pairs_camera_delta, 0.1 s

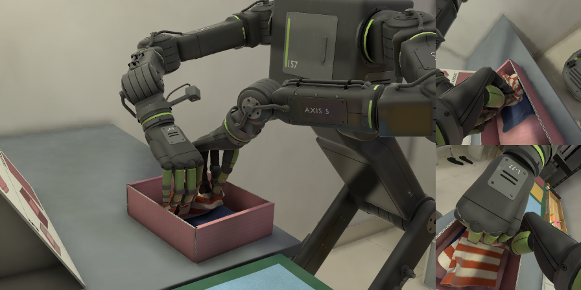R -59 97 907, 0 95 31, 63 24 -74, 0, tips 16 38 124, 25 49 125, 5 49 126, -12 47 122, -28 49 109. L -8 82 964, -14 96 26, 62 29 -73, 0, tips 13 -39 125, 22 -50 125, 5 -50 127, -12 -47 122, -27 -49 109. Base. Camera 438, 3 -95 -31

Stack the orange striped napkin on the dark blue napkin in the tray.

R: position x=+3 y=+5 z=-3 rotation rx=-0.1 ry=+0.1 rz=+0.0 thumb thumb_x=+2 thumb_y=+27 thumb_z=-12 index index_x=-6 index_y=-14 index_z=-7 middle middle_x=+1 middle_y=-8 middle_z=-4 ring ring_x=+0 ring_y=+0 ring_z=+0 little little_x=+0 little_y=+0 little_z=+0 | L: position x=+4 y=+6 z=-3 rotation rx=-0.1 ry=+0.0 rz=-0.1 thumb thumb_x=+3 thumb_y=-17 thumb_z=-6 index index_x=-2 index_y=+8 index_z=-3 middle middle_x=+0 middle_y=+6 middle_z=-3 ring ring_x=+0 ring_y=+0 ring_z=+0 little little_x=+0 little_y=+0 little_z=+0 | base forward=+0 left=+0 turn_left=+0.0
